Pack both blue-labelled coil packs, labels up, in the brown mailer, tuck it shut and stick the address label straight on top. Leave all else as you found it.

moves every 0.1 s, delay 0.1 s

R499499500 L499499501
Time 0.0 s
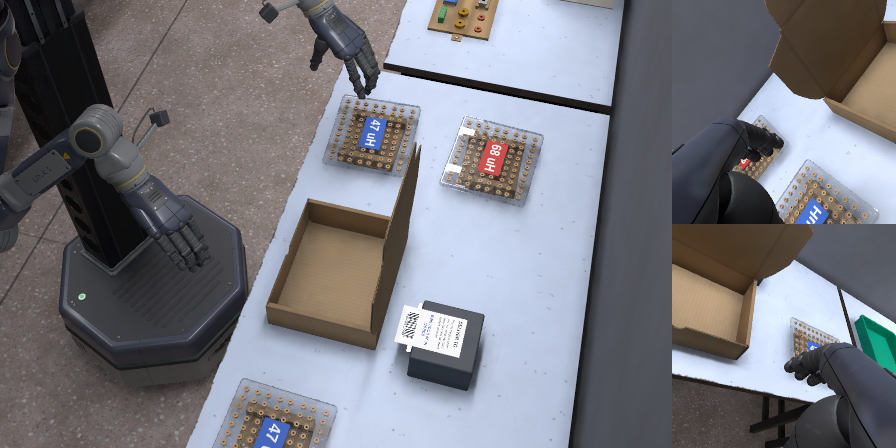C553 R433780455500600500580500440096t515488623i521606624m504606625r487607622l472604602e350774456 L501768540500600500420500560096t515512623i521394624m504394625r487393622l472396602e474763619

B501496504
R499500501 B502486514
B504473527
L497499496 B506460539
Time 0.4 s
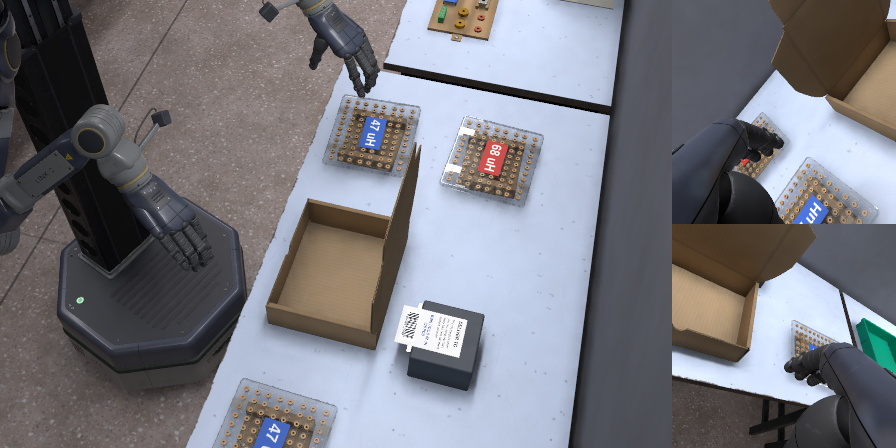C553 R434779455500600500581500442096t515488623i521606624m504606625r487607622l472604602e351774453 L500768542500600500419500558096t515512623i521394624m504394625r487393622l472396602e471763618

B509450549
B510444556
B511441559
B511441559
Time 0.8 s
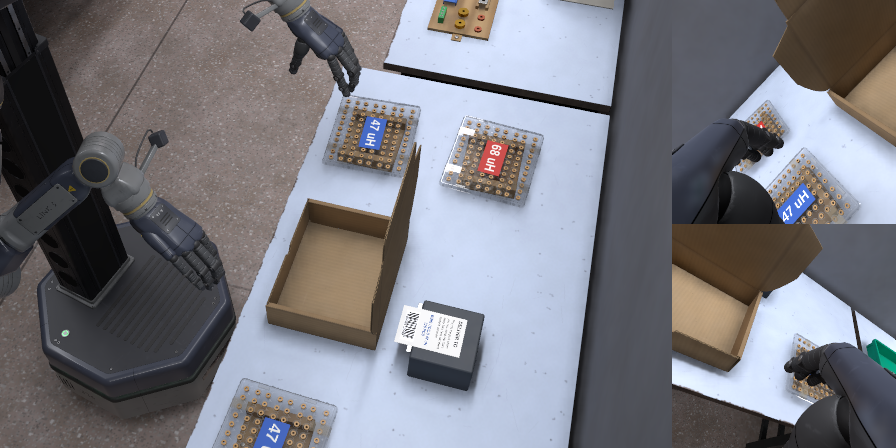C553 R439780444500600500589500455096t515488623i521606624m504606625r487607622l472604602e357774433 L491768539500600500411500545096t515512623i521394624m504394625r487393622l472396602e453763613

B510445555
B509451549
B507460540
B505472529
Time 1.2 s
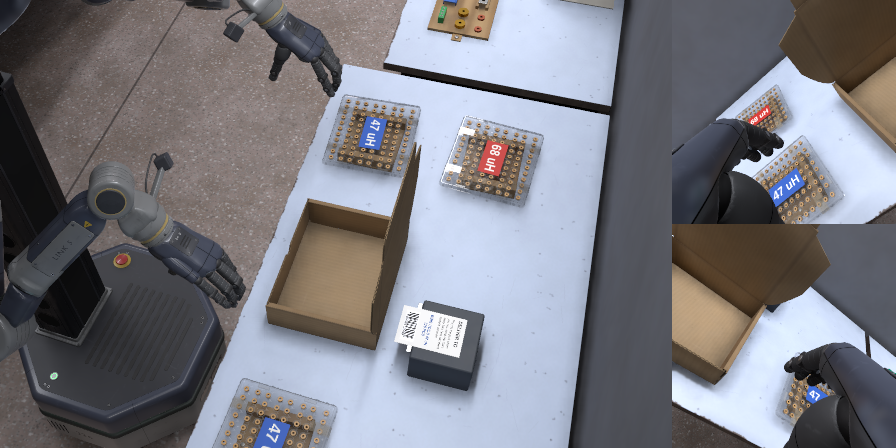C553 R447780435500600500595500469096t515488623i521606624m504606625r487607622l472604602e369774409 L484768537500600500405500531096t515512623i521394624m504394625r487393622l472396602e433763603

B502486515
hold
hold
hold
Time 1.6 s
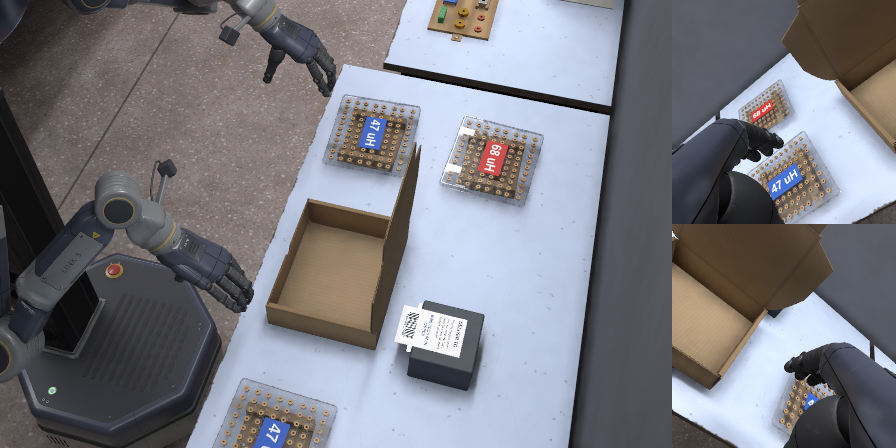C553 R450780433500600500597500474096t515488623i521606624m504606625r487607622l472604602e374774402 L481768537500600500403500526096t515512623i521394624m504394625r487393622l472396602e426763600

hold
hold
hold
hold
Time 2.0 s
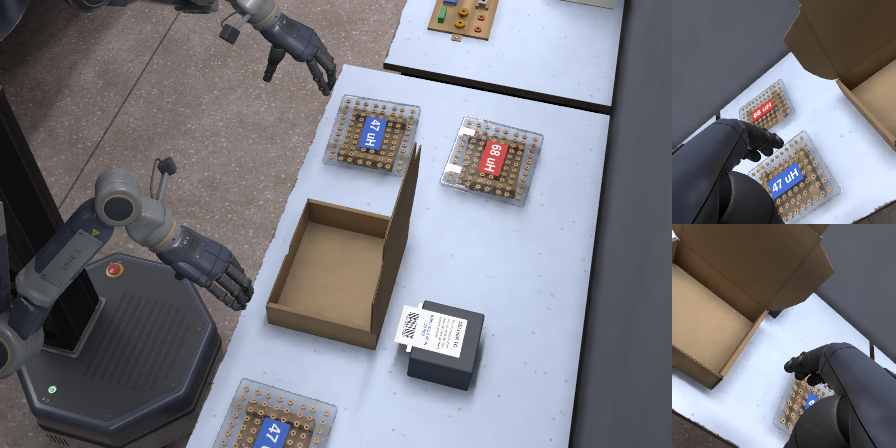C553 R450780433500600500597500474096t515488623i521606624m504606625r487607622l472604602e373774403 L481768538500600500403500526096t515512623i521394624m504394625r487393622l472396602e426763600

hold
R493491481498501492500t500504501i500496501m500496500r500496500l500497502 L500498514498500492500t500496501i500504501m500504500r500504500l500503502
R486484460496501485500t500512501i500488501m500488500r500488500l500491505 L500496525496499485500t500489501i500512501m500512500r500512500l500509505
R481481453495501482500t500510501i500487501m500488500r500488500e444515515 L499494530495498482500i500513501m500512500r500512500
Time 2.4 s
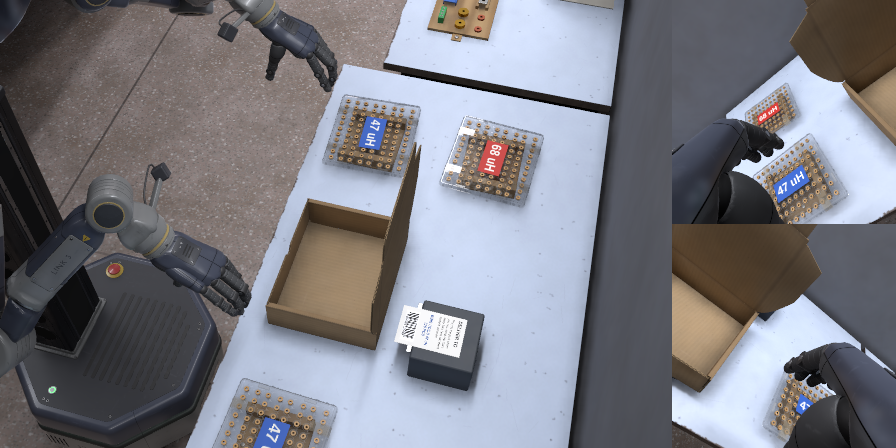C553 R449777427508600498596492473096t515490624i521603625m504604625r488604622l472603603e369775403 L482768541508600498404508526096t515510624i521397625m504396625r488396622l472397603e423765601

R482481454494501482500t500513500i500488500m500488500r500488500l501491504e448514522 L499494530496499482500t500487500i500512500m500512500r500512500l501509504
R484482454494502483500t500512500i500489500m500488500r500488500l501490503e455514530 L501495529496499482500t500488500i500511500m500512500r500512500l501510503
R486483454495502483500t500512500i500489500m500488500r500488500l501490502e465514536 L502496529495499483500t500487500i500511500m500512500r500512500l500510502
R486483454495501482500t500513500i500489500m500488500r500488500l500488501e482519544 L502497529495499483500t500487500i500511500m500512500r500512500l500512501e452532458
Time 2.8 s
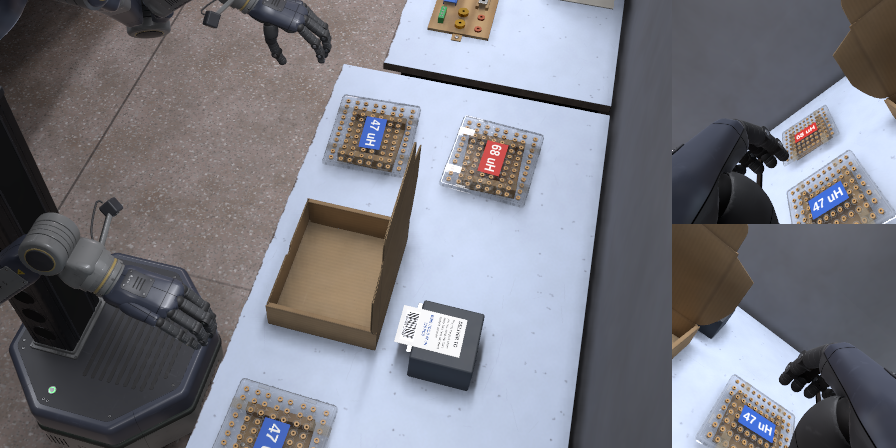C553 R442769407533594490590465473065t515507624i521586626m504587625r488587622l473589609e346782412 L483765554534594492409535522065t515494624i521414626m504413625r488412622l473411609e399778599

R486484456495501483500t500505500i500499500m500499500r500495500l500495500e499520544 L502496527496499483500t500495500i500501500m500501500r500505500l500505500e465532445
R490490472496502490500t501519498i500492499m500496499r500495500l500495500e505512527 L501497517498499489500t501481498i500508499m500504499r500505500l500505500e483519461
R496497490498501497500t500502500i500497500m500496500e503504509 L500499506t500497500i500503500m500504500
Rt501510498i500492499m500494499 Lt501487498i500510499m500507499
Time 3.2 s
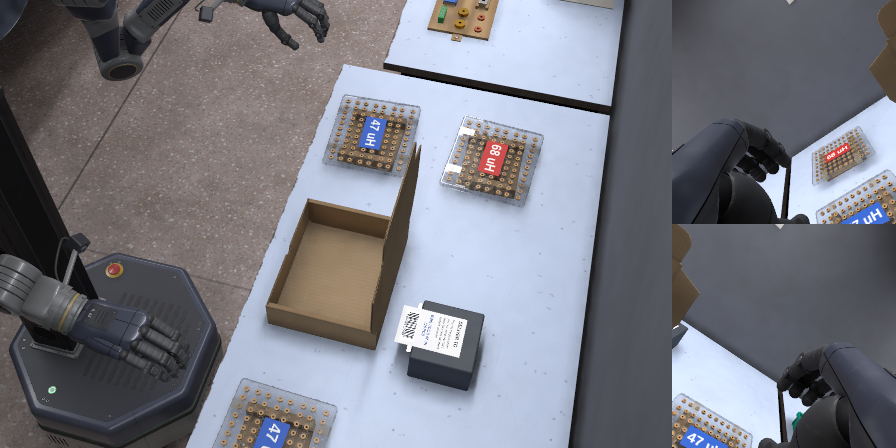C553 R439763392551585484581447474048t515517624i521580626m504582625r488579622l473581609e343789428 L485763563552585488417553519048t515483624i521420625m504419625r488420622l473419609e384789581

Rt499494500i500501500m500497500 L499500501t499506500i500499500m500503500
Ri500501500 Li500499500
Rt499494501 Lt499508501
R498499501 L498499500
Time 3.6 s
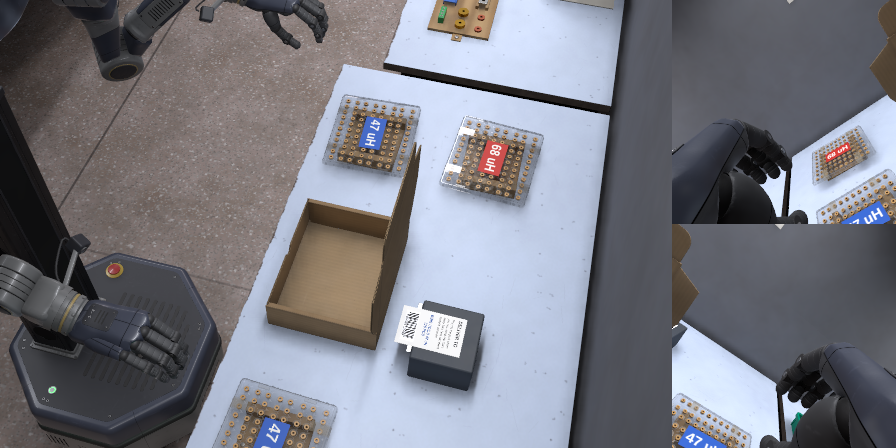C553 R439763391551585484581447475041t515520624i521576625m504576625r488577622l473579609e343789429 L485764563552585488417553519040t515479624i521425625m504424625r488423622l472421609e384789581

R498499501 L497499501
R498499501
hold
hold
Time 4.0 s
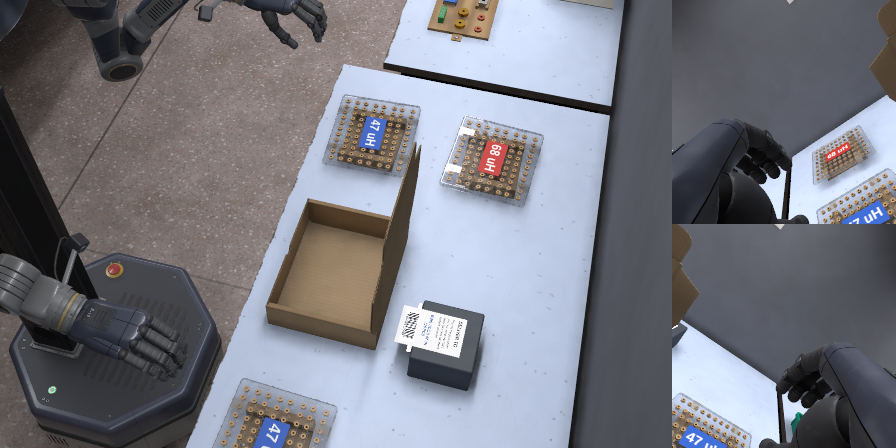C553 R439763392551585484581447475044t515517624i521576625m504576625r488577622l473579609e343789429 L484763563551585488417553519044t515483624i521424625m504424625r488423622l472421609e383789581

hold
R499502500 L499501500
R499506500e500506501 L499505500e500506499
R499511500e500512499 L499511500e501512500
R499516500e500517498 L499517500e500518501
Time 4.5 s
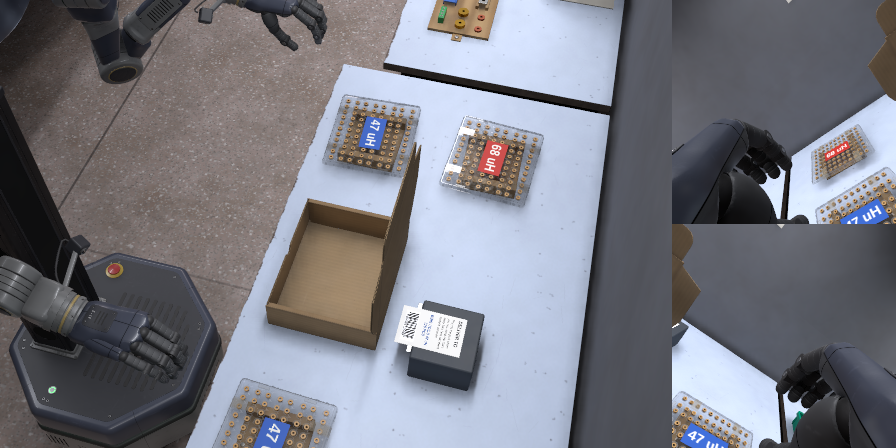C553 R438765392551585484581447475044t515517624i521576625m504576625r488577622l473579609e343790430 L484765563551585488417553519044t515483624i521424625m504424625r488423622l472421609e383790580

R499521501e501521502 L499521500e499521497
R499526501e502524509 L499526501e497524490
R499523500e501522506 L499523501e498522494
R498519500e500520501 L499520500e499520499
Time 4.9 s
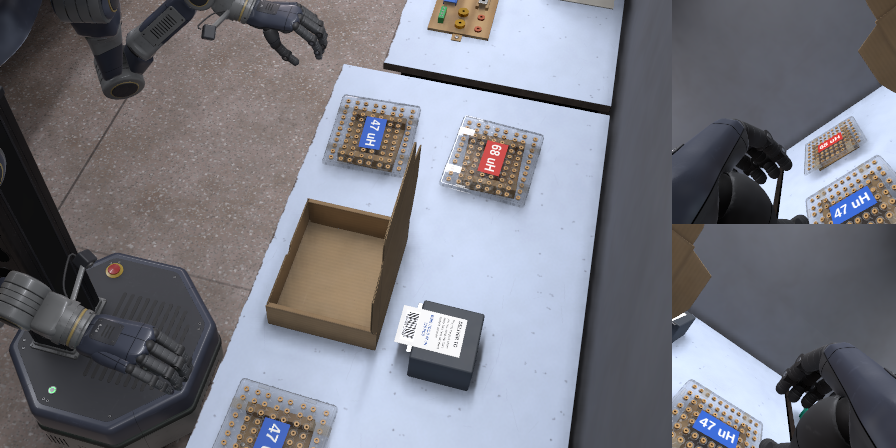C553 R439776392550585484581447474044t515517624i521576625m504576625r488577622l473579609e343799432 L484776563551585488417553519044t515483624i521424625m504424625r488423622l472421609e383800578

R499519500e500520500 L499519500e500520500
R499518500e500519498 L499518500e500520502
R499519500e500519499 L499518500e500519501
R499518501e500519499 L499518500e500519501
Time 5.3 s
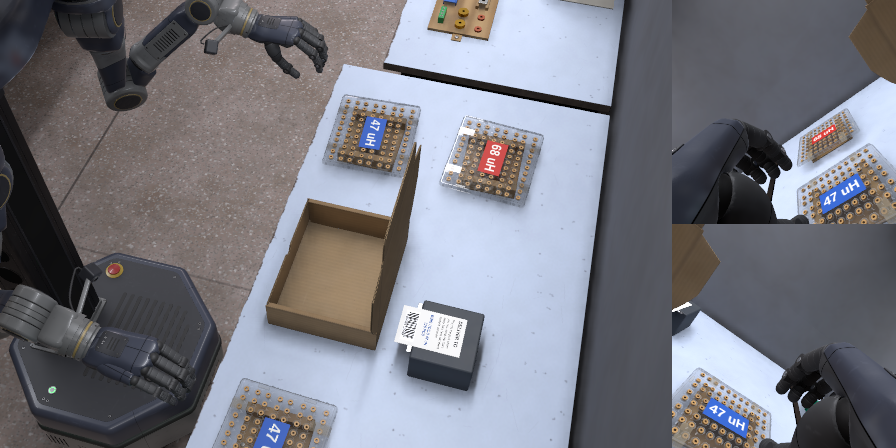C553 R438784392550585484581447475044t515517624i521576625m504576625r488577622l473579609e343808432 L484784563552585488417553519044t515483624i521424625m504424625r488423622l472421609e383808578

R499519501e500520499 L499519501e500520500
R499519500e500520499 L499520500e500520500
R499519500e500520499 L499520500e500520501
R499518500e499520498 L499518500e500520502
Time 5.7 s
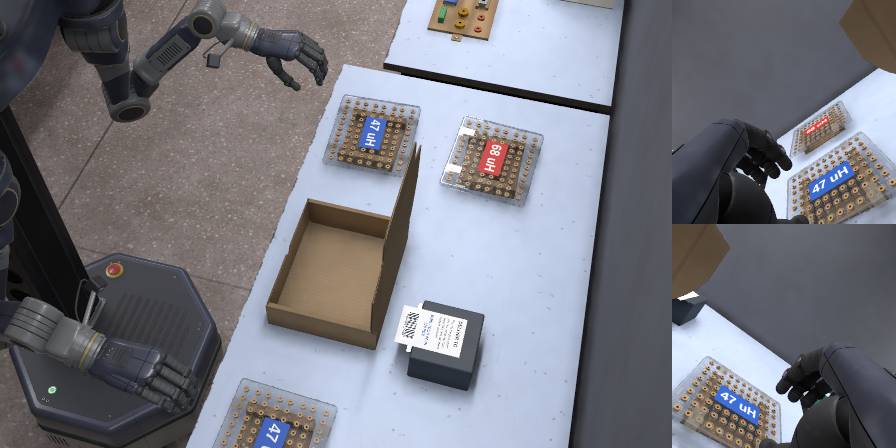C553 R438793392551585484581447474044t515517624i521576625m504576625r488577622l473579609e343817432 L484793563551585488417553519044t515483624i521424625m504424625r488423622l472421609e383817577

R499519501e499520498 L499518501e500520502
R499520501e500520499 L499519500e500520501
R499519500e500520499 L499520500e500520501
R499518500e500519497 L499518500e500519503
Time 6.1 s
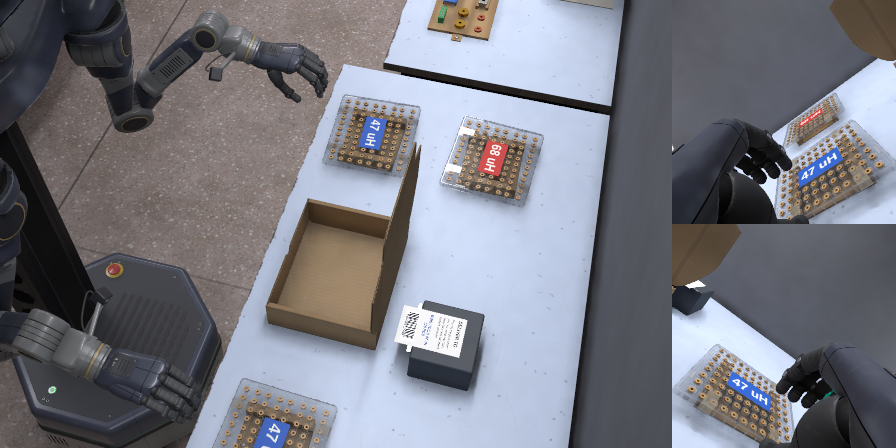C553 R438800392550585484581447475044t515517624i521576625m504576625r488577622l473579609e343825432 L484801563551585488417553519044t515483624i521424625m504424625r488423622l472421609e383826578

R499514500e498517492 L499514501e503517509
R499508500e498511492 L499508500e503511508
Re499504496 Le501504503
hold
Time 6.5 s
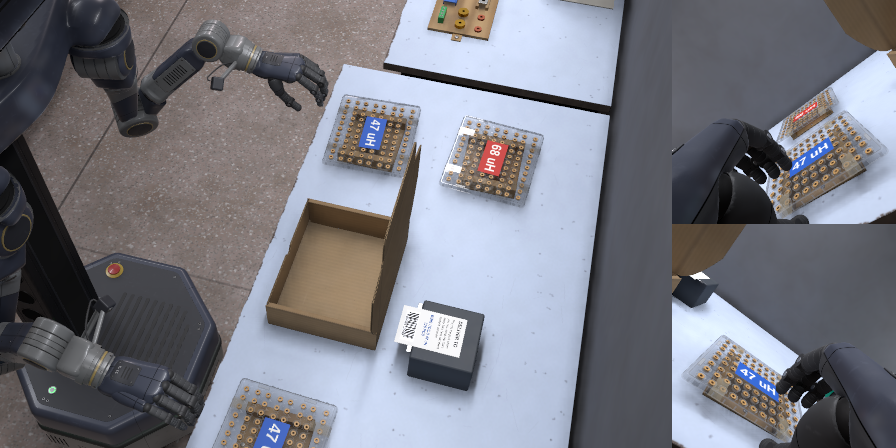C553 R438807392551585484581447474044t515517624i521576625m504576625r488577622l473579609e343832429 L484807563551585488417553519044t515483624i521424625m504424625r488423622l472421609e384833581

hold
hold
R501507500499500496500t500502500i500499500m500499500r500498500l500499500 L502507500499500495500t500498500i500501500m500501500r500502500l500502500
R504512499498500491500t500505500i500495500m500496500r500495500l500496500e519516550 L504512500498499491500t500495500i500505500m500504500r500505500l500505500
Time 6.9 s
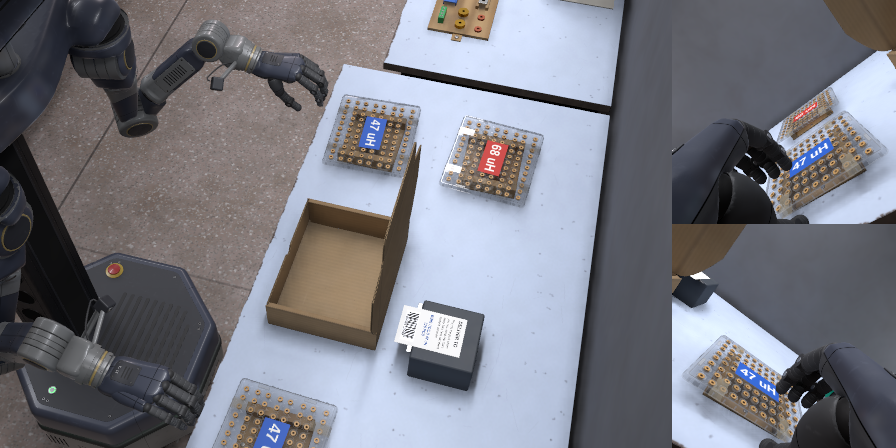C553 R438807392551584483580446475044t515517624i521576625m504576625r488577622l473579609e343832429 L484807563552584488418554519044t515483624i521424625m504424625r488423622l472421609e384833581

R505513498497500489500t500505500r500495500l500495500e533516562 L505512499497499489500t500495500r500505500
R506516497496500488500t500505500i500495500m500496500r500495500l500495500e542508568 L506515498497500487500t500495500i500505500m500504500r500505500l500505500
R507521497495499485500t500504500i500496500m500496500r500496500l500495500e543499568 L507521498497500485500t500496500i500504500m500504500r500504500l500504500e503492415
R509522497494500484500t500501500i500499500m500500501e532494553 L509522498497500484500t501500500i500501500m500499500r500503500e498489441
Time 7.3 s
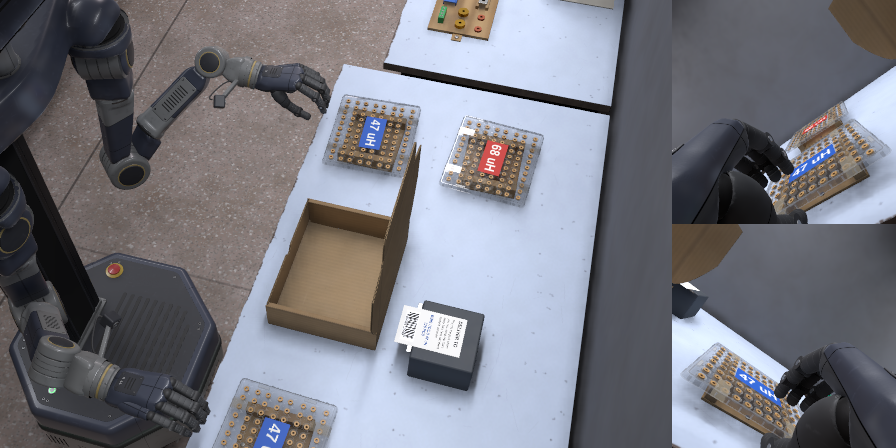C553 R442813390565573480570432478033t515523624i521570625m504572625r488571622l473574609e355838454 L488813562567573484429569516033t515478624i521430625m504429625r488429622l472427609e382838547

R511520497495500486500t501508499i500496500m500498500e515494531 L510521497498500485500t501495499i500503499m500501500e494492470
R513516495496500489500t500503500i500499500m500499500e500498508 L512516497498499488500t500498500i500501500m500502500e493498494
R515510494497500493500t501509498i500495499m500497499e490502492 L516510497499499493500t500494499i500503500m500502500e494503512
R518505494499500497500t500497500i500501500m500499500e485504480 L520504496500500497500t500489497i500506499m500503499e497507526
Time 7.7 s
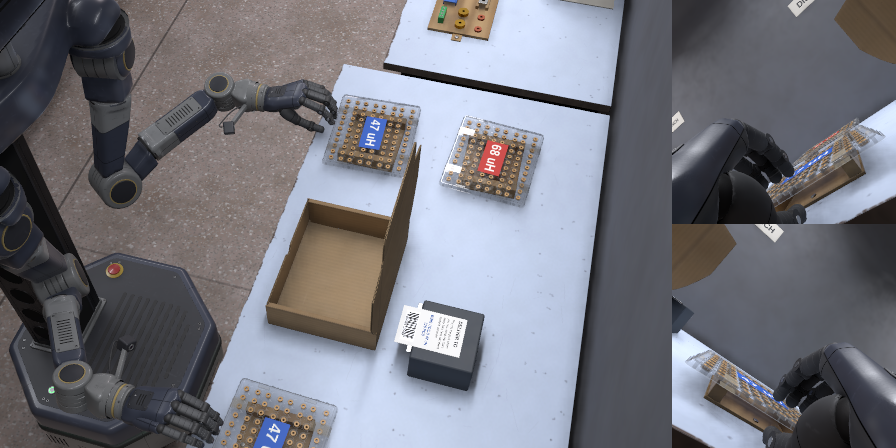C553 R448821388578557476555418482026t515528624i521567625m504570625r488569622l473571609e363836469 L494821561580557482444582512028t515474624i521432625m504431625r488431622l472429609e381835531

R521501494e484504473 L521501495t500501500i500499500m500499500e499507533
R516499495t499495501 L515500496500500499500m500500501e501505526
R507499498 L506499498m500500501e501502511
Lt500503501
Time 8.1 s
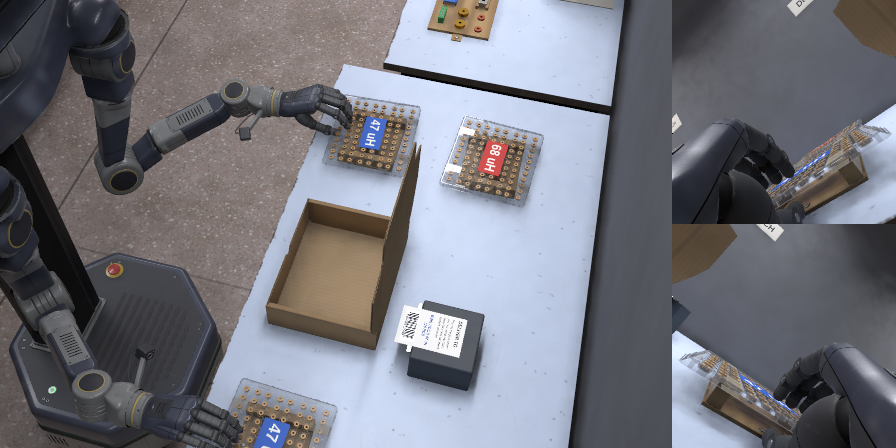C553 R456822386579556476554417483028t515525624i521568625m504569625r488569622l473571609e357838459 L501822559581556482446583512026t515473624i521433625m504431625r488431622l472429609e380837543

Rr500499500 L499499500r500501500l500501500
Rt500505500i500496500m500495500r500495500l500495500 Lt500496500i500504500m500505500r500505500l500505500
Rr500495500
Ri500495500m500495500r500495500l500495500 Lt500496500i500504500m500505500r500505500l500505500
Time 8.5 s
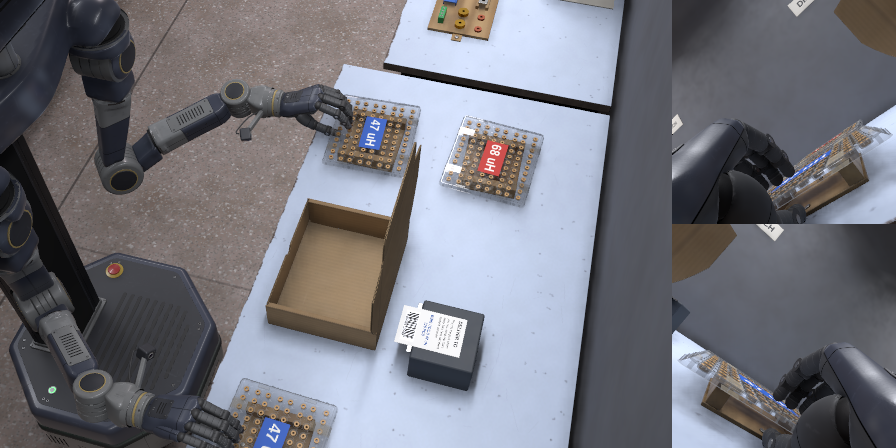C553 R456822386579556476554417483024t515527624i521566625m504566625r488566622l473568609e357838459 L502822559581556482446583512024t515473624i521434625m504434625r488434622l472432609e380837543

Rt500504500i500495500m500495500r500495500l500495500 Lt500497500i500504500m500505500r500505500l500505500
Ri500495500m500495500r500495500l500495500 Lt500497500i500504500m500505500r500505500l500505500
Rt500503500i500495500m500495500r500495500l500495500 Lt500497500i500504500m500505500r500505500l500506500
Rt500504500i500495500m500499500r500495500l500495500 Lt500497500i500504500m500503500r500505500l501506500
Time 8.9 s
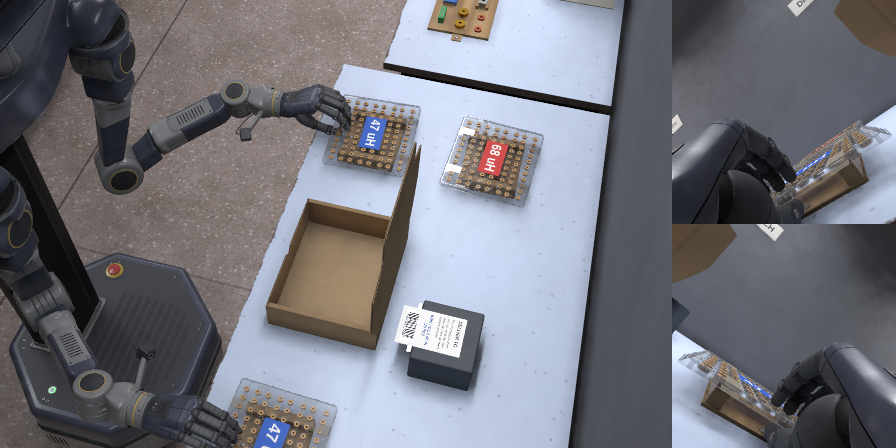C553 R456822386579556476554417483014t515532624i521561626m504561626r488560622l473562609e357838459 L501822559581556482446583512015t515469624i521439625m504440626r488440622l472438609e380837543

Rt500503499i500498499m500499499r500496500l500496500 Lt500501500i500504500m500500499r500505500l501506500
Rt501510497i500495498m500497498 Li500505500m500500499r500505500l500506500
Rt502517494i499492497m500495498r500497499 Lt500495499i500502499m500503499r500501500l500502500
Rt502517494i499491497r500496498 Lt501487497i500504498m500505499r500502499
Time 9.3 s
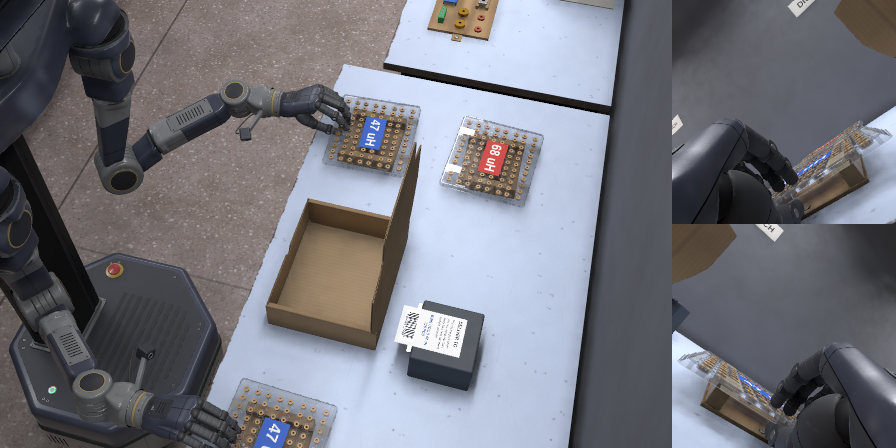C553 R456821386579556476553417483012t515533624i521559625m504560625r487558622l472558609e357838459 L501821559581555482446583512014t515470624i521442626m504440625r487444622l472445609e380837543

R499500500500500500500m500494498l500499500 Lt502480494i499507497m500506498r500504498
R501491500498500498500t501515495i500491497r501495498 L502490500500501497500i499508497m500506498
R504477499496499494500 L505474500501502492500m500507497
R505467498494498492500t501512496 L506463499502502489500t501486495i500509497m500508497r501505498
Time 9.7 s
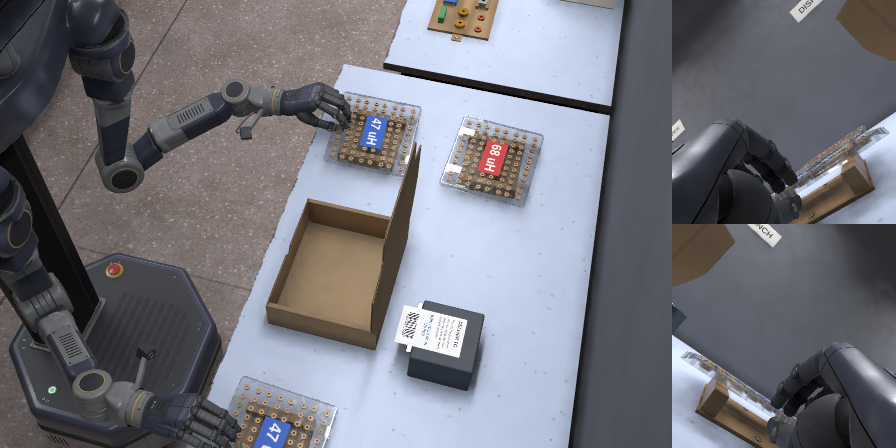C553 R456820386580554475552416485007t515537623i521559625m504560625r487557622l472557609e357838459 L502820559582554482448584513007t516464623i520442625m504441625r487444622l472445609e380837544

R504462498493498492500t501512496i499491497m500496498l500499500 L504457499502502489500i500509497l500501500
R502458499494498493500 L501453500502502491500t500489496i500510497
R499455500495498495500m500496499 L498451501502502493500
R498454502495499496500t500510497i500490496r500497499l500499500e499497473 L496452497502502494500i499511496m501505498
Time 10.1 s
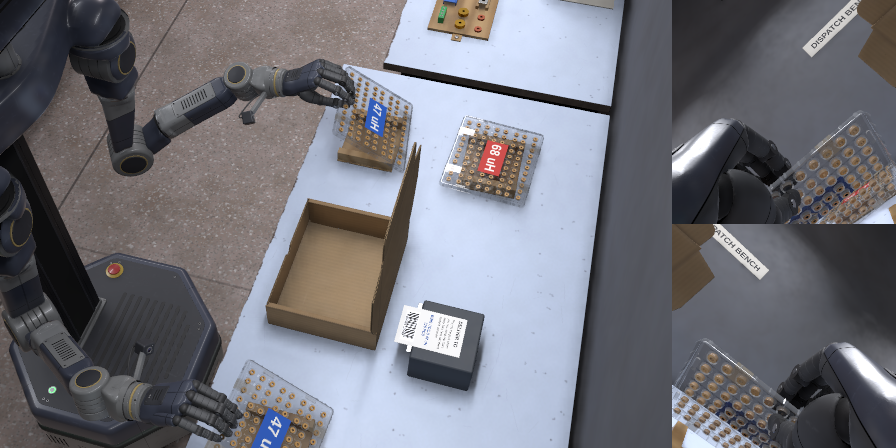C553 R458801385587541473542409496003t516540622i520558625m504557624r488555621l472556609e354838448 L504799558589541480463591518002t517460622i521442625m503445625r488447621l472445609e384838557

R498455503496499496500i500489496 L495455493501501495500t499491497
R501460507496498497500t499509497i500488495 L494465484501501496500
R505467513496498498500r500497499 L493475474501501497500
R512477523497498498500 L491485464501501498500
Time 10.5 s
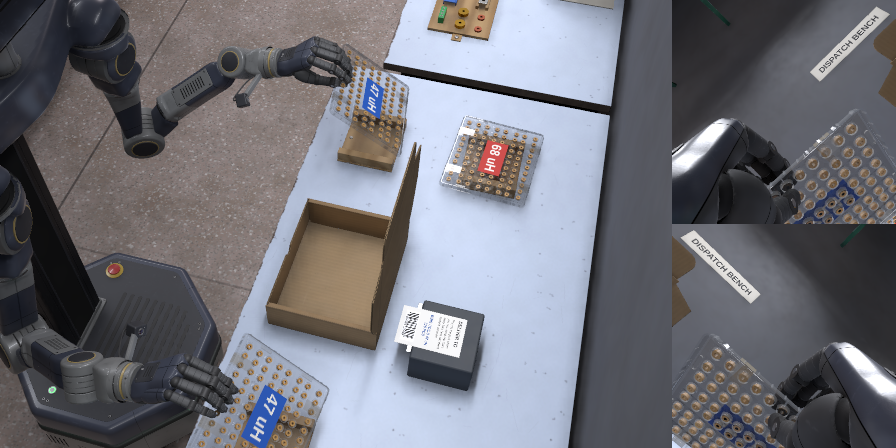C553 R459785386589536472538408502002t516540622i521558625m504556625r488554621l472555609e354836435 L503783555591536480468593521002t517460622i520442626m504445625r488447621l472446609e389837568

R517487532497497499500 L490493456500501498500
R514494528497497499500 L489497451t498491497i500512495
R506497513 L489498450500501499500
L488499450501501499500
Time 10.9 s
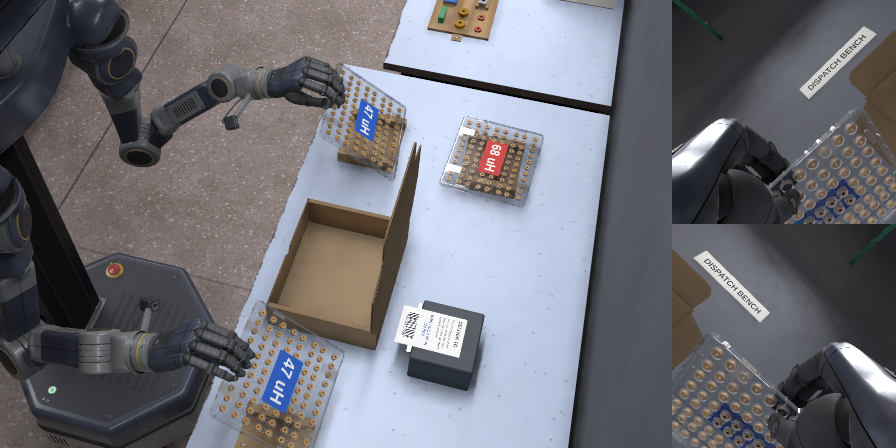C553 R465778398591534475537407508002t516540622i521558625m504556625r487554621l472555609e356835432 L499779533592534478471593522002t517460622i520442625m504445625r488447621l472446609e389838563

R499500500 L489499450501501500500
Rt498509497r501497499 L489499451501501500500
L489499451501501499500t497491497m500505497
R499499501 L489499450500501499500
